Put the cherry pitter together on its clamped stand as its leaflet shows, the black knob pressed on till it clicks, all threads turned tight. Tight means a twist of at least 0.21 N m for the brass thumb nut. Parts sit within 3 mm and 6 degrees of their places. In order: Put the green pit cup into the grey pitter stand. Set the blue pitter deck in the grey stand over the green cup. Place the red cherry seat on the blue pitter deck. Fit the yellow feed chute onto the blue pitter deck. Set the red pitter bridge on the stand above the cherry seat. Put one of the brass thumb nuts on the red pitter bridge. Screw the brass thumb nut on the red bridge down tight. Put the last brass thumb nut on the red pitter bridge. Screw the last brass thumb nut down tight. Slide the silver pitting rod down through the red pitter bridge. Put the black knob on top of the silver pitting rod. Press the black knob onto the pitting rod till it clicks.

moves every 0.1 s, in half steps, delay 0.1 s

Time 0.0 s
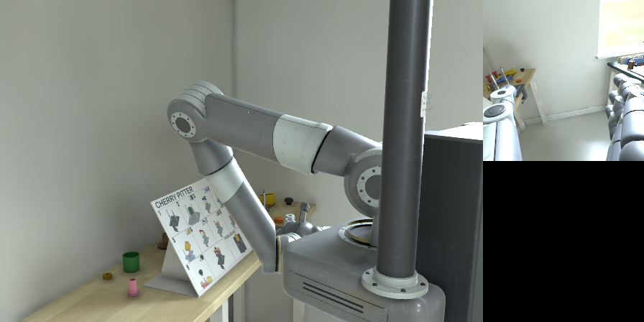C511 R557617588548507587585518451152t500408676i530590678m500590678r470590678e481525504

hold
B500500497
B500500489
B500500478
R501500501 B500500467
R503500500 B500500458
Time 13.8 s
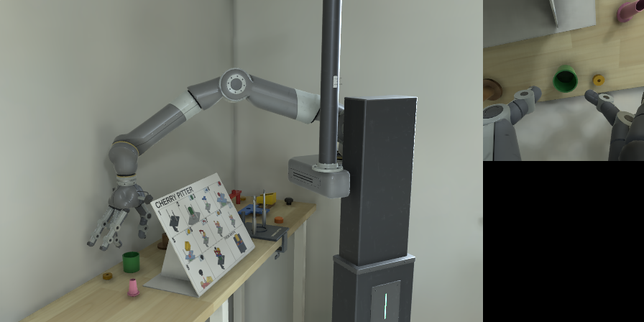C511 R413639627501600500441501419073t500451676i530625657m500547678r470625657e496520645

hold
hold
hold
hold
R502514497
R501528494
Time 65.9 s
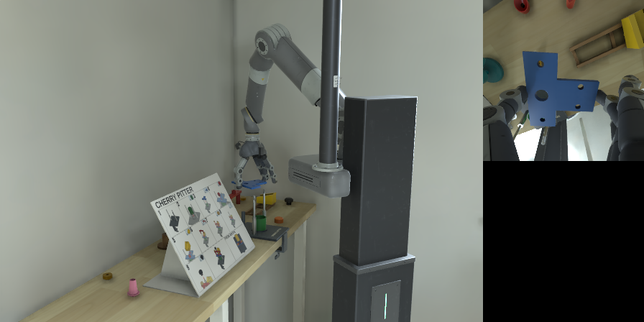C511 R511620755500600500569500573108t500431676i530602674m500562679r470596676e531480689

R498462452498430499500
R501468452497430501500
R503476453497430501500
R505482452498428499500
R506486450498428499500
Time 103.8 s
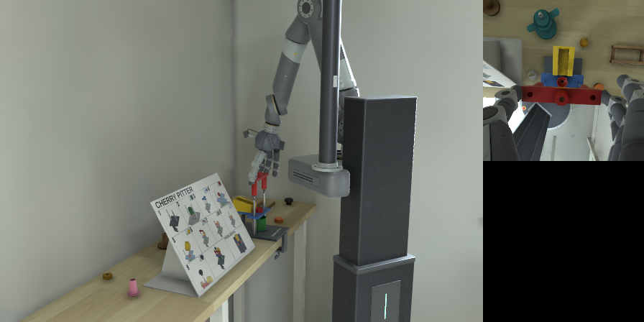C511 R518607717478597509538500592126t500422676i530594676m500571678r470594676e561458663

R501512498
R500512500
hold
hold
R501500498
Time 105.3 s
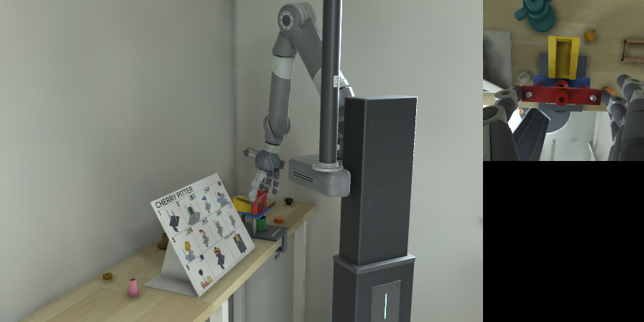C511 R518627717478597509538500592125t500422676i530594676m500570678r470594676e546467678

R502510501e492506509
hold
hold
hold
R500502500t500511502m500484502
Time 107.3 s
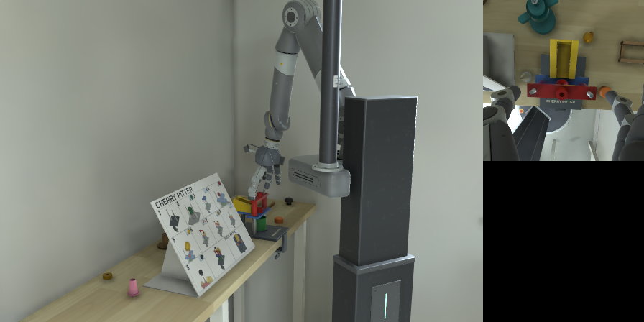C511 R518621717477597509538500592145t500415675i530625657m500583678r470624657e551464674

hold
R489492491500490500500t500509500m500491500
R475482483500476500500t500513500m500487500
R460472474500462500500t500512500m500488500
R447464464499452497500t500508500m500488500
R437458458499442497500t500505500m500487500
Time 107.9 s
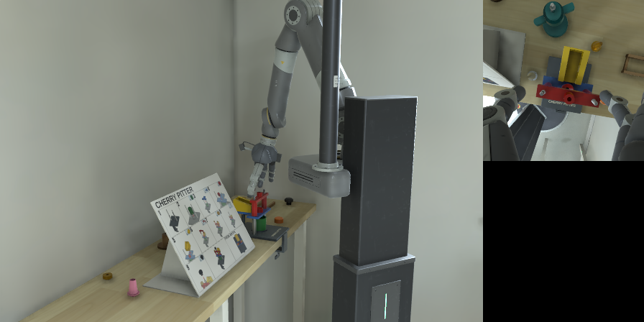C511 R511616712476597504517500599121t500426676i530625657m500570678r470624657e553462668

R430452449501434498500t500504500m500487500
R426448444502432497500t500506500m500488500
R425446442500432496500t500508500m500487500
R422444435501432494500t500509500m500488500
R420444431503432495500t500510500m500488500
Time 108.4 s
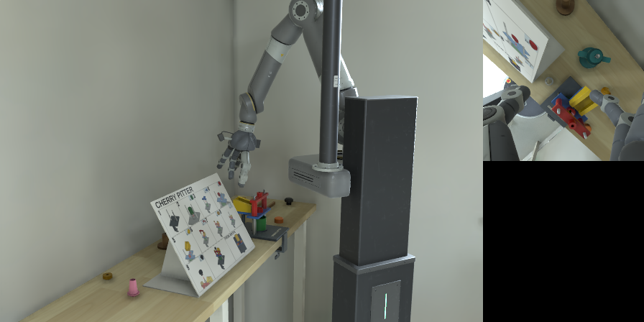C511 R491602697482598491454499589094t500434676i530625657m500551678r470624657e555460661

R420444424506434494500t500510500m500488500
R422446421507436492500t500510500m500488500
R419452417509438493500t500509500m500489500e470512468
R416458415510438494500t500509500m500495500
R415466412514436497500t500511500m500496500
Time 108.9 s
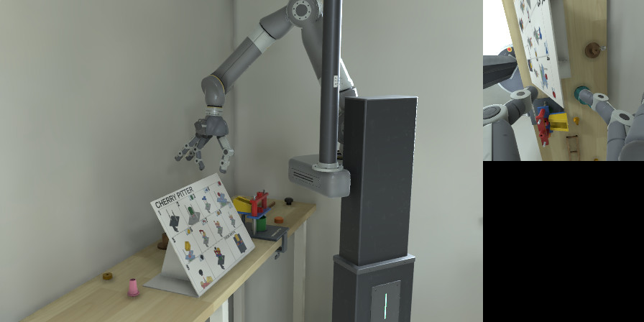C511 R469587675494599491410499544064t500447676i530625657m500534678r470624657e548463653

R415476412515436498500t500512500
R413488411517436499500t500512500
R412498410515436502500t500512500
R412512413514434504500t500502499i500499501m500494499r500499501
R415522417513432505500t500503500i500499500m500499500r500500499e444542462
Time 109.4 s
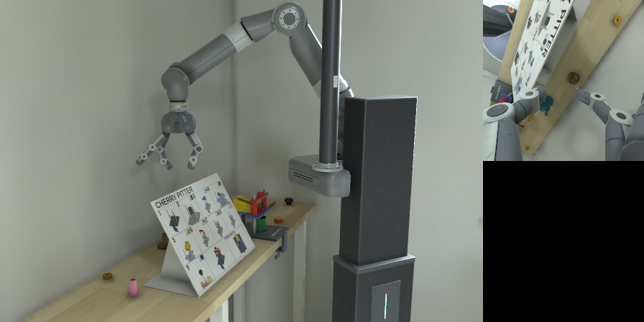C511 R444583650498600504402499482046t500462676i530625657m500532678r470624657e533472644

R417536420509432508500t500503499m500497499r500499500e444546464
R418550423507434509500t500508499i500495504m500492498r500497503
R423564431505438508500t500501500i500501499m500501500r500501499
R428576436503440507500t500501500m500504501
R434588442500442504500i500503498r500501499
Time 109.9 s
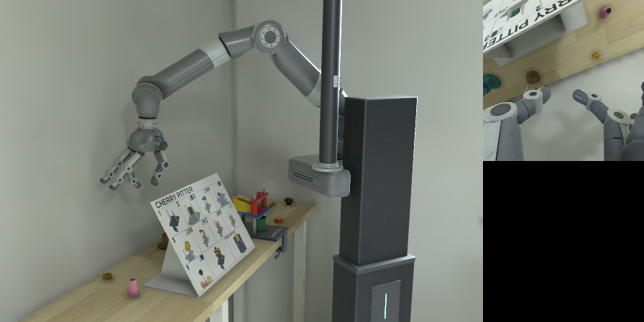C511 R422596628489599509432499427037t500467675i530622659m500527677r470623659e516488636

R439594450498446503500r500505496
R442600456498448503500r500505496
R448604458498452503500
R453608462496456502500
R458608465496460502500
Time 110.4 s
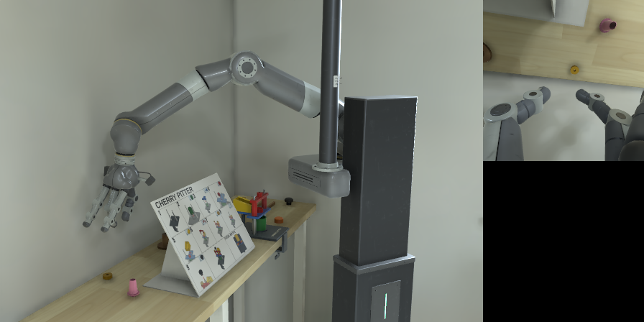C511 R406624614486599502477498403042t500466675i530625657m500531678r470624658e499514636

R468600476497470501500
R479584485497480501500
R489562496498490503500
R495540501
R501520503
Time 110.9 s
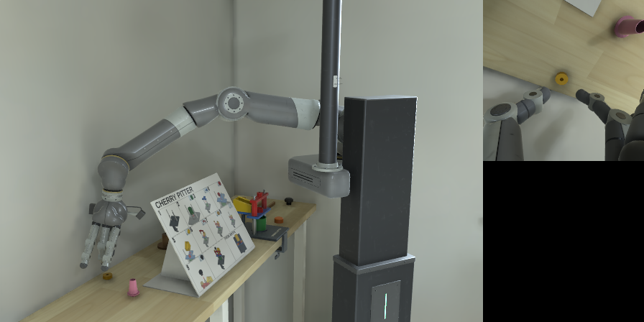C511 R399646608486599497498497400042t500466675i530625657m500531678r470623658e493535635

hold
hold
hold
hold
R500500500
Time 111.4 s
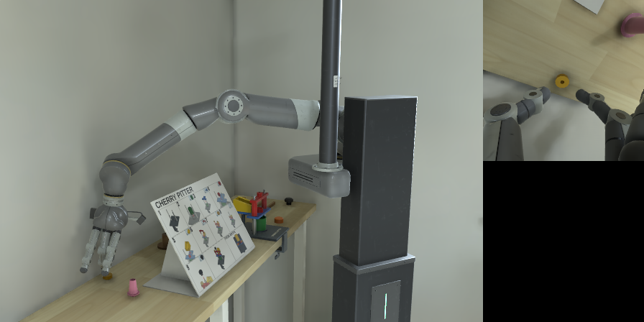C511 R399648609486599497498496400042t500466675i530625657m500531678r470623658e493535636

R500508500500498500500
R501520503
R501532503500498500500
R499538502500496500500
R500536500
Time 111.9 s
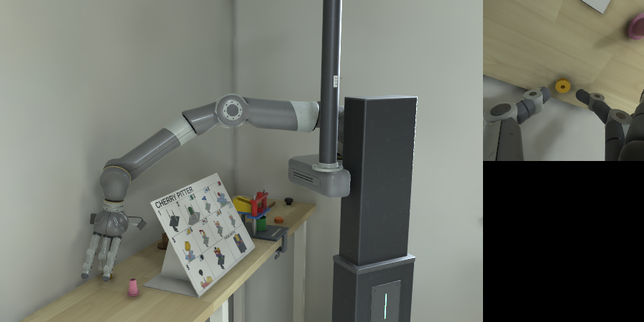C511 R399654609486599497500497400042t500466675i530625657m500531678r470623658e493540636

R502530501
R500520500
hold
Rt500500501
hold
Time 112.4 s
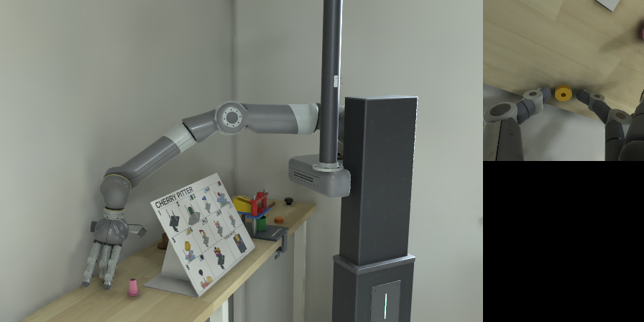C511 R399658609486599497500497400042t500466675i530625657m500531678r470623658e492543635

hold
Rt500507500m500492500
Rt500512500m500489500
Rm500488500
Rt500501500m500499500
Rt500503499i500499501m500494498r500500499
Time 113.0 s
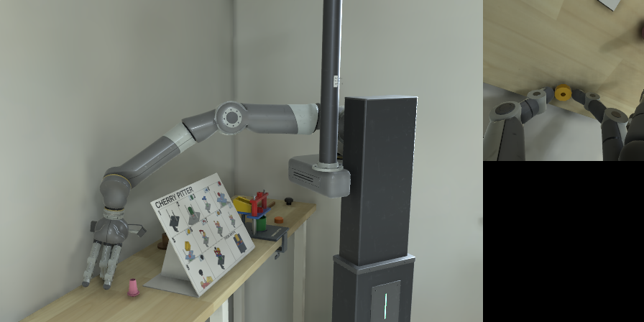C511 R399658609486599497500497400026t500474676i530625657m500523678r470623658e492543635

Rt500507497i500495504m500488495r500496503
Rt500511496i500492507m500483493r500493506
Ri500492506m500485494r500493506
Rt500511497i500492506m500485495r500494504
Ri500492506r500495504
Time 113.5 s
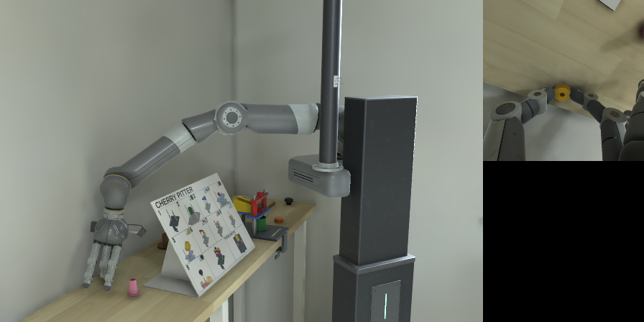C511 R399659609486599497500497400024t500474675i530616664m500520677r470614666e492544635

Ri500492505r500495503
Ri500492505r500494504
Ri500492505
R503498499i500492505r500495503
R503488499
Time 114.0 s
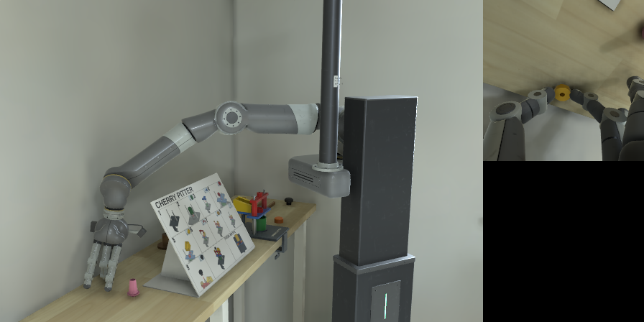C511 R399658609486599497501497400023t500474675i530605671m500521677r470606672e492543635

R503470502
R506452506500498500500t500509497i500498501m500488496r500498501
R520440521500496500500t500506498m500493498r500498501
R539434544500492500500t500507498i500499500m500491497e517398531
R552430566498490499500t500508498i500499500m500489497r500498501e524388545
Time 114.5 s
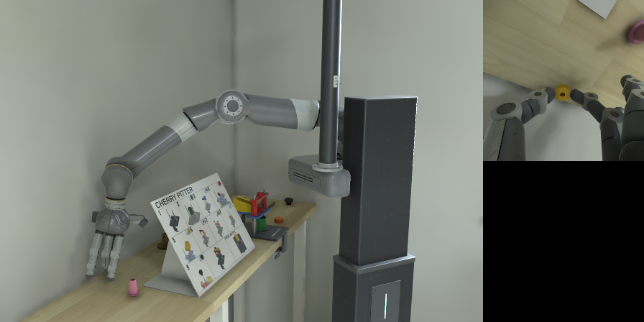C511 R402648612485599496503497400024t500474675i530599675m500521677r470602674e495525640

R559430581499490497500t500509497i500498500m500487495e532392556
R557432592501494498500t500510497i500497501m500485495e538402562
R549434597501500498500t500511496i500496501m500484494r500498500
R544432598501506498500
R538432600501512498500r500498501
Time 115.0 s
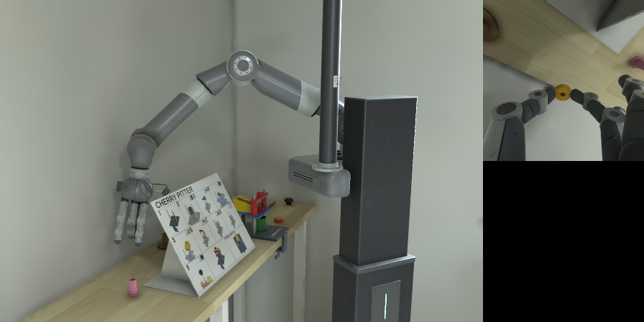C511 R417629636485599496508497400023t500474675i530595676m500521677r470599675e506499656

R540436601499520497500r500496502
R543438603499528497500
R552444601501536498500
R564454596501546498500
R577466590501552498500
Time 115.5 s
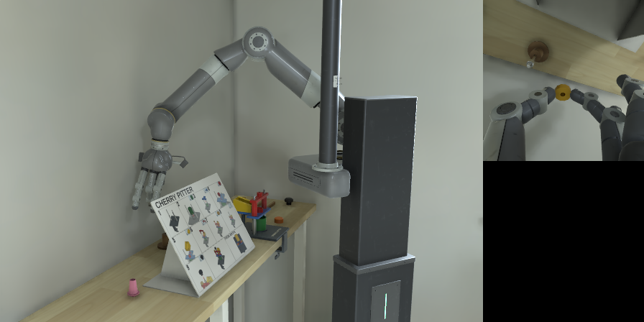C511 R429612664485599499482497402023t500475675i530594676m500521677r470595676e520482665

R585474588501558498500e554452495
R590482584501564498500e549458488
R593488579501568498500e546464490
R593494579501568498500e540470491
R589496577501570498500e533478492
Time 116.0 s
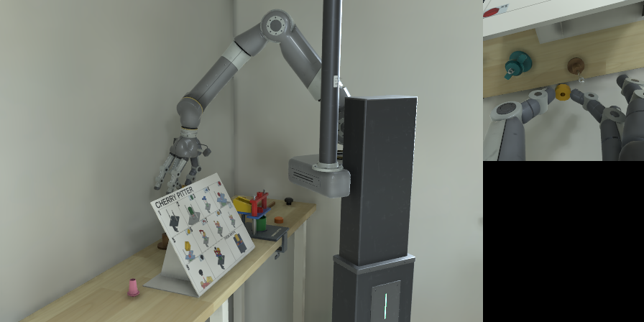C511 R454606688487599508429497430023t500475675i530594676m500521677r470595676e535470664

R591498570501570498500e528482491
R594498565501570498500e528482491
R601498553501568498500e531482491
R611500536501564498500e538480488
R618502517501558498500e543478486
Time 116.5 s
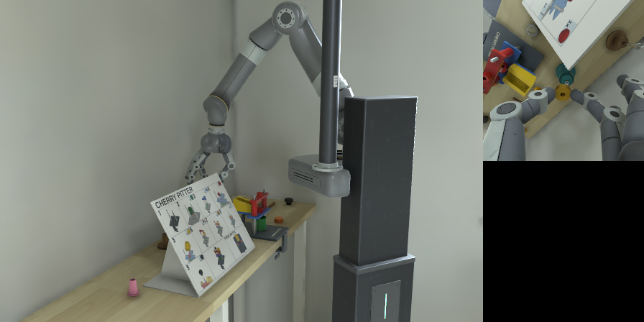C511 R481606706495599514401497490023t500475675i530594676m500521677r470595676e545464662

R621506500499550497500e549476485
R608518490499538497500
R584534485501526498500
R552542487501516498500
R523540493
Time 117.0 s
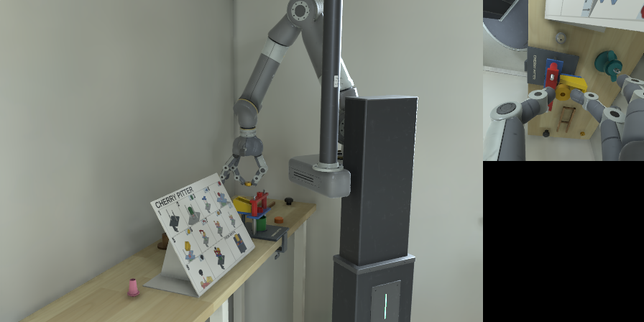C511 R510611705501599515404497528023t500475675i530594676m500521677r470595676e551461660

R505528499
R500512500
hold
hold
hold
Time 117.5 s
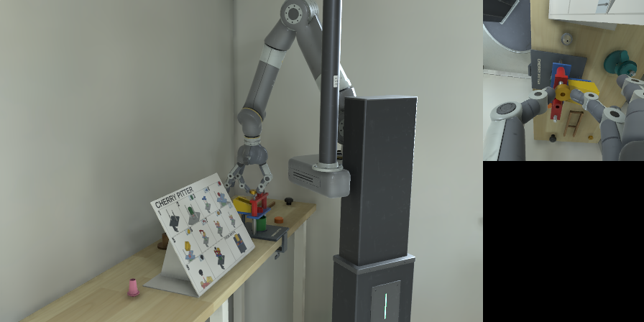C511 R511616704502599515405497530023t500475675i530594676m500521677r470595676e548463661

R503504499501500498500
R506508501
R504510500
R502512501
R500512500
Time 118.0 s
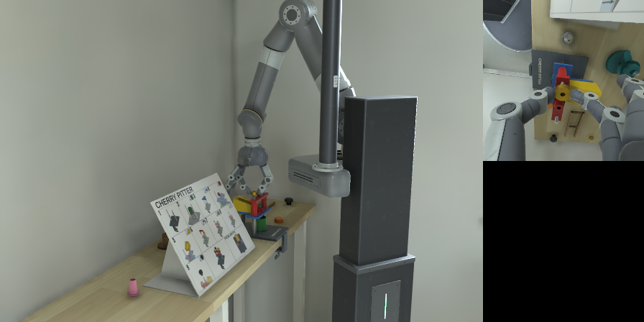C511 R512618704503599515404498529023t500475675i530594676m500521677r470595676e546464661

R500512500
R500514500
R500512500
R500506500
hold
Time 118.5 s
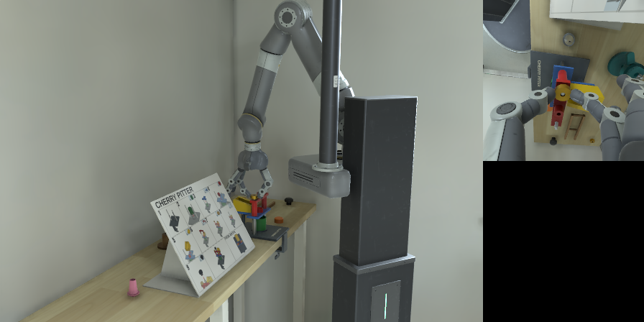C511 R512621704503599515404498530023t500475675i530594676m500521677r470595676e543465662

hold
Rt500505499m500492498
R501502503t500500501m500499500
Rt500498500m500501500
R502502501t500497500m500503500
R502500501491500499500t500497500m500503500
R503498499483500501500t500497500i500502499m500503500r500502499
R503498502479500504500t500499500i500506498m500503500r500505497
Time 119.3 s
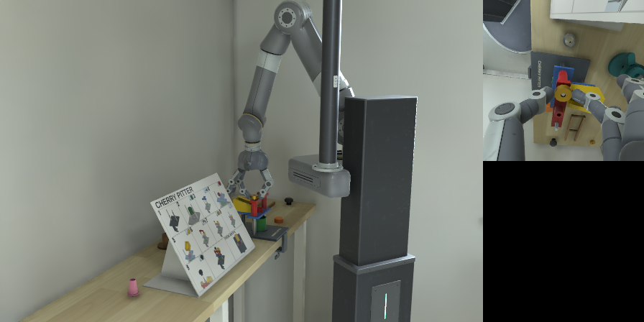C511 R512621704503599511404500530030t500471676i530594676m500525678r470595676e545465666

R502498501481500505500i500510495r500510495
R494498487i500508496
R493500473i500514492m500501500r500513492
R512500472t500499500i500514491m500501500r500516490
R531500483i500514491r500516489
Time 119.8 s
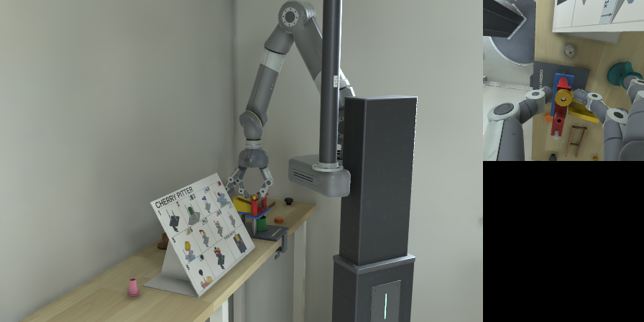C511 R512621700500600501404500529034t500470676i530608669m500527678r470608669e548464670

R527500505i500512491r500512491
R514500520
R513500529498502499500m500494499
R521500531i500502498m500490498
R527502528m500487498
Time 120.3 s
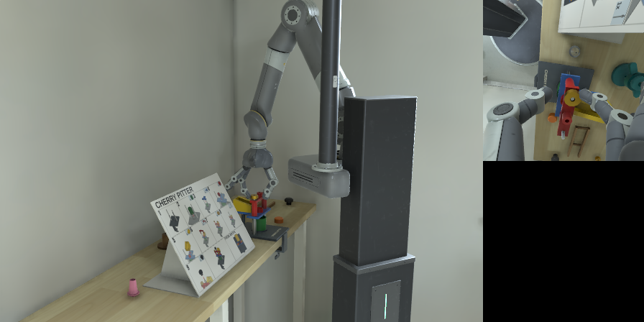C511 R516621703500600500404500529046t500470676i530622659m500539680r470623659e550464673

R523502521m500483497
R476500521m500480496
R434500521m500480496
R444502504m500490498
R480502483i500501499m500503501r500501499
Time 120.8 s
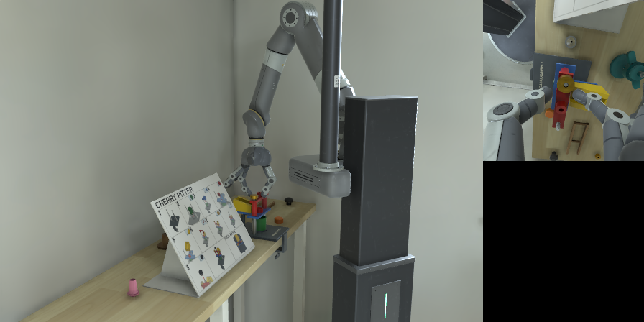C511 R511621709501600500405501530030t500468676i530623658m500521676r470623658e546466675

R491498469m500507502
R483500466t500506499m500507501
R471502474t500507499m500504501r500502498
R476500481t500508499
R524500484t500509498
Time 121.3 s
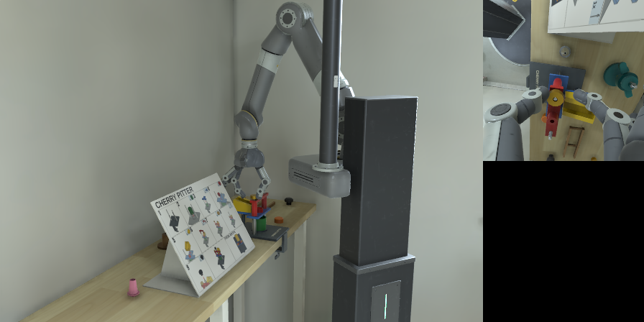C511 R507621701501600500405501530040t500464677i530624657m500527678r470622659e544466671

R568500484t500509498m500501500
R559498498t500503499
R525498517t500499500r500503497
R513502529t500497501m500494499
R518502532m500490498
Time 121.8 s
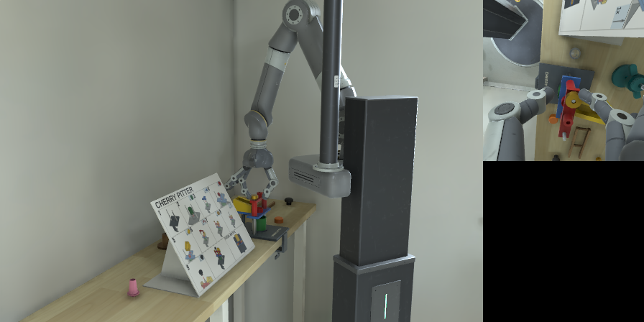C511 R516621701500600500404500529042t500472675i530624657m500537679r470622659e550464673

R529500526m500487498
R521500520m500483497
R474500520m500480496
R433500523m500480495
R444502504m500491498
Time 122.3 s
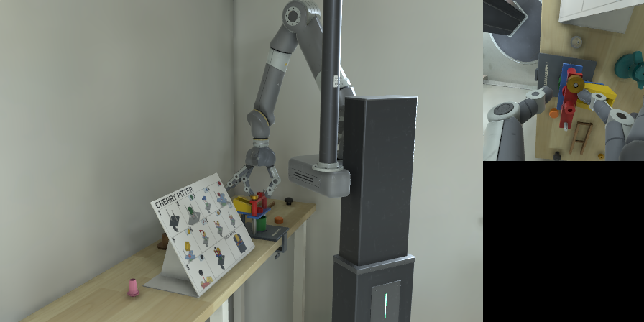C511 R514621708500600500405500530032t500470676i530624657m500525677r470622660e547466676

R479502481i500501500m500503501r500504496
R491498469m500507502e494498478
R481500465t500505499m500507502
R472502472t500506499r500503498
R477502479t500508498
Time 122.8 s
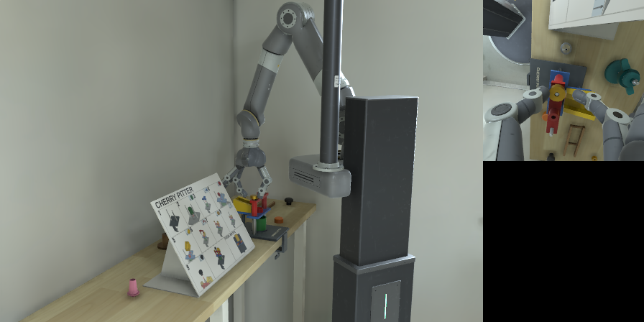C511 R508621703501600500405501530040t500464677i530625657m500527678r470622659e544466671

R524500484t500509498m500501500
R566498483t500509498
R558498497t500503500
R526500515t500499500
R513502529t500497501
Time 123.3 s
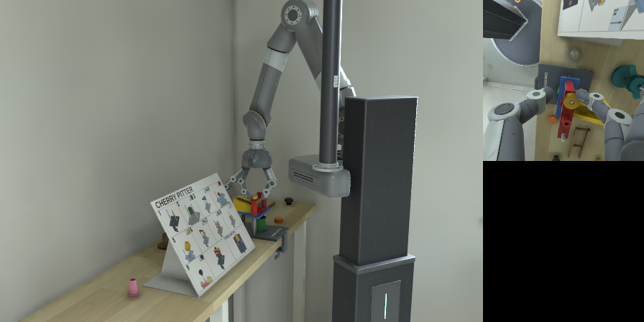C511 R516621699500600500404500529040t500472675i530625657m500536679r470624657e550464671

R520502533m500490498
R529500526m500487498
R521500520m500483497
R474502520m500480496
R431502522m500480496
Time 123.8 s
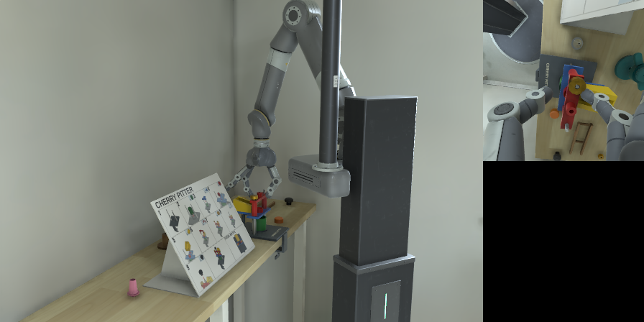C511 R519621707500600500405500530042t500470676i530625657m500535679r470624657e549465675

R443500506m500491498
R480500483m500503501
R490498466t500503499m500507502
R482500464t500505499m500507502
R472502472t500506499
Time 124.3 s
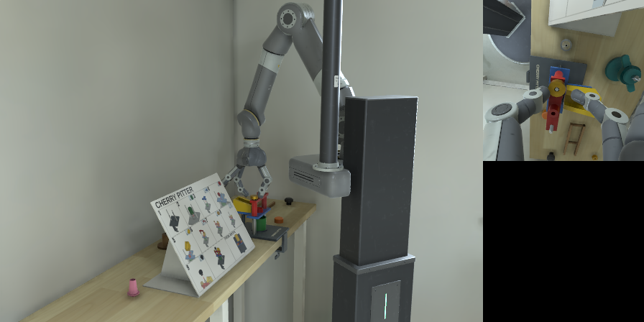C511 R510621705501600500405501530038t500464677i530625657m500525678r470625657e545466672

R477502479t500508498m500502500
R522500483t500509498
R568500484t500509498
R559500498t500503500
R526500515t500499500
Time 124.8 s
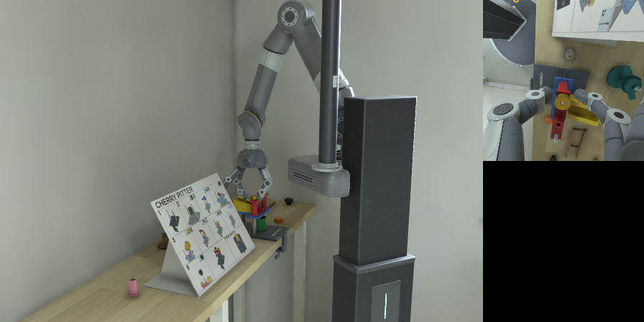C511 R515621699500600500405500530036t500472675i530625657m500531679r470625657e550464671

R513502529t500497501m500494499
R518502532m500490498
R527500528m500487498
R524500519m500483497
R494502515m500480496
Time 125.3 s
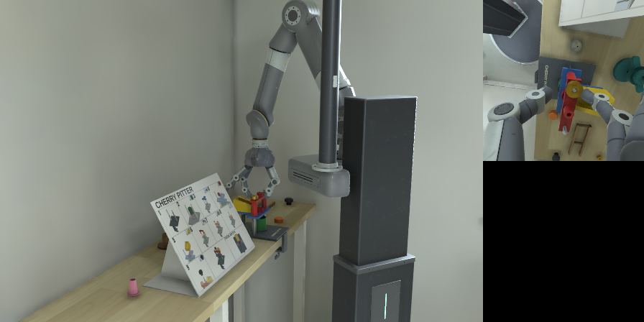C511 R519621706500600500405500530047t500470676i530625657m500540680r470625657e551464675

R463500511m500480496
R463500492m500485496
R476500474
R492500479m500501501
Rm500503501
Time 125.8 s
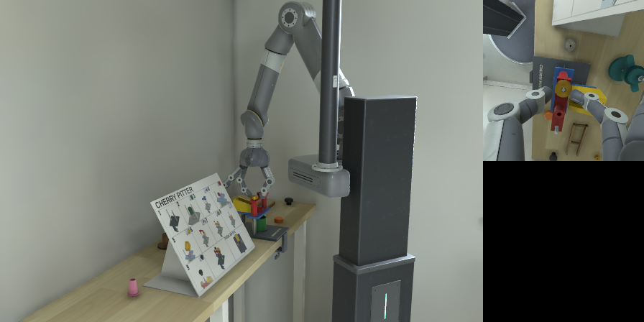C511 R512621705500600500405500530028t500470676i530625657m500521676r470625657e547465673

R502500497m500504501
Rm500504501
R499500497
R495500485m500503501
R495502474
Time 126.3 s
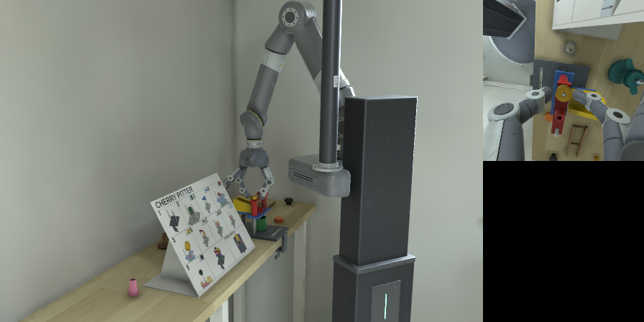C511 R512621703500600500405500530034t500470676i530625657m500527678r470625657e547465673

R514500473
R531500483
R526500504
R514500520
R514502532
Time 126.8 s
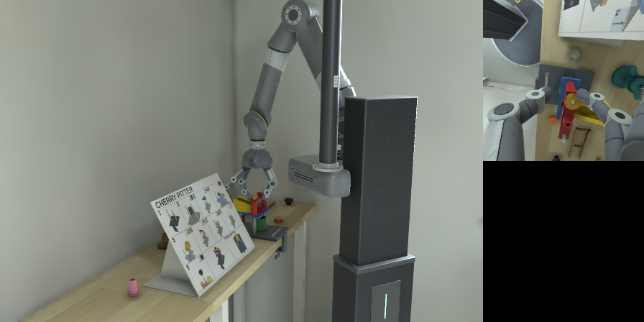C511 R516621699500600500404500529042t500470676i530625657m500535679r470625657e550464672

R520502533m500491498
R529500526m500487497
R521500520m500483496
R474500520m500480496e477510503
R433500523m500480496
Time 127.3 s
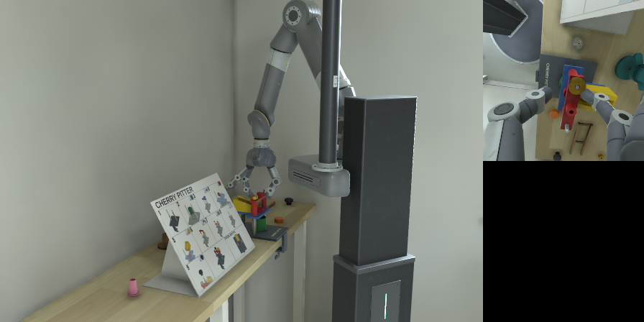C511 R519621707500600500405500530042t500470676i530625657m500535679r470625657e549465675

R443502506m500490498
R480502483m500503501
R492498467m500507502
R482502464t500505499m500507502
R472502472t500506499m500504501
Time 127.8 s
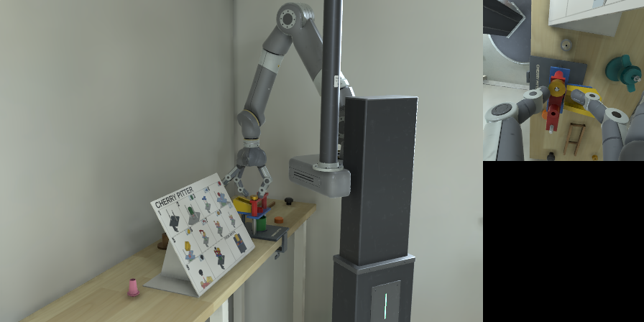C511 R510621705501600500405501530037t500465677i530625657m500525677r470625657e545466672

R477502479t500507498
R522500483t500509498
R568500484t500508498m500501500
R559498498t500502500
R526498515t500499500
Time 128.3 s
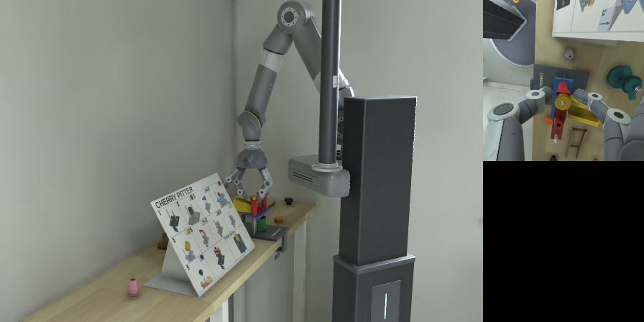C511 R515621699500600500405500530036t500472675i530625657m500532679r470625657e549464671

R513502529t500497501m500494499
R519502535m500490498
R527502528m500487498
R521502520m500483497
R474500520m500480496
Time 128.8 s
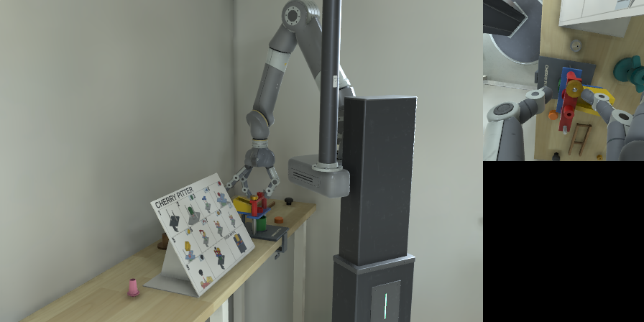C511 R519621706500600500405500530047t500470676i530625657m500540680r470625657e551464675

R431500522m500480496
R444500504m500491498
R481500482m500503501
R491500469m500507502
R484502465t500505499m500507502
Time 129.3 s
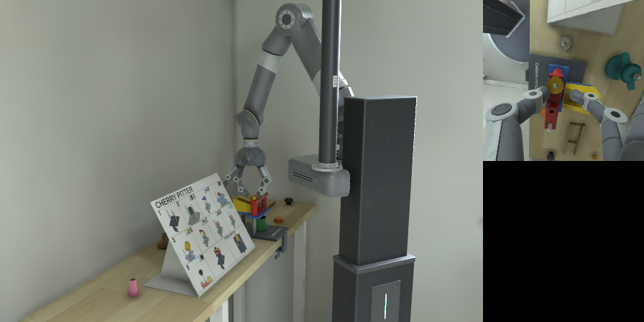C511 R510621707501600500405501530034t500465677i530625657m500522677r470625657e545466674

R472502472t500506499
R479502481t500508498m500502500
R528500484
R576500485t500508498m500501500
R568498496t500502500
